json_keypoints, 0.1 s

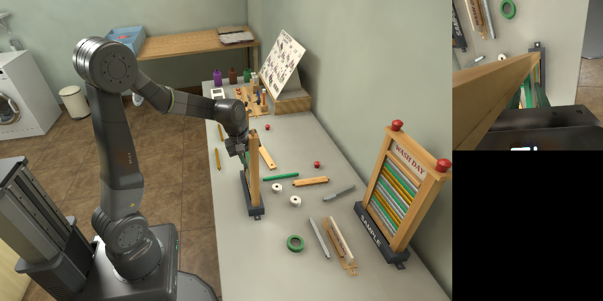R 471 206 196, 25 -1 -97, -97 0 -25, 28. Base. Camera 357 -487 814, 4 78 -62, 99 -12 -9
{"arm": {"points": [440.9, 206.7, 312.3, 494.0, 205.8, 202.0, 447.1, 205.8, 190.0]}, "base": [0.0, 0.0, 0.000]}

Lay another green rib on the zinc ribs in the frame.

{"arm": {"points": [440.9, 206.7, 317.8, 494.0, 205.9, 207.5, 447.1, 205.9, 195.5]}, "base": [0.0, 0.2, 0.000]}
